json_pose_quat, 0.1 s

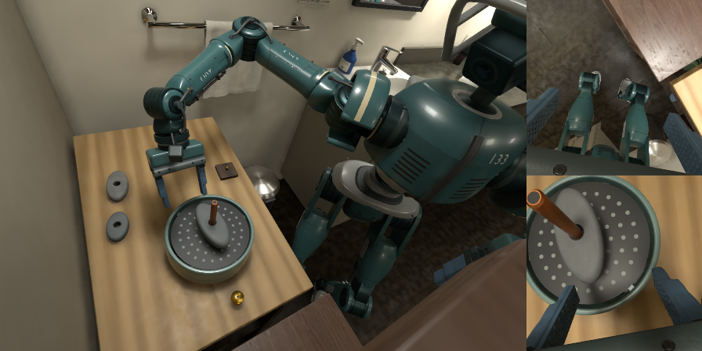R 310 -505 138, 28 35 -89, 78 -62 0, 77. L 356 50 284, 0 0 -100, 0 -100 0, 110. Base. Camera 622 -310 640, -68 -7 -73, -32 92 20
{"right": {"position": [0.310, -0.505, 0.138], "rotation": [0.101, -0.876, -0.424, -0.208], "gripper": 0.077}, "left": {"position": [0.356, 0.050, 0.284], "rotation": [0.000, 1.000, 0.000, 0.000], "gripper": 0.110}, "base": [0.000, 0.000, 0.000]}

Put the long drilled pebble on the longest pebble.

{"right": {"position": [0.305, -0.560, 0.127], "rotation": [0.087, -0.890, -0.406, -0.191]}, "left": {"position": [0.357, 0.050, 0.284]}}
